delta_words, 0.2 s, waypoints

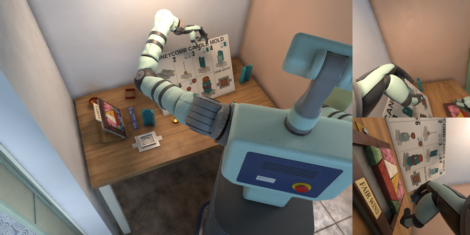R 304 1030 836, 40 81 44, -38 -29 88, 16, tips 14 20 91, 14 60 92, 5 36 62. L 116 743 982, 49 81 -33, -73 17 -67, 21, tips 13 -16 104, 13 -63 105, 5 -36 62. Base. Camera 1077, 0 79 61, 100 0 0

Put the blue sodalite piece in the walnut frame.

R left 1 up 14 away 4 cw 1 open 1t500500500i500500500m500500500 L left 17 down 15 near 12 ccw 8 tipleft 1 close 1t501500500i500500500m500500500 B500500500
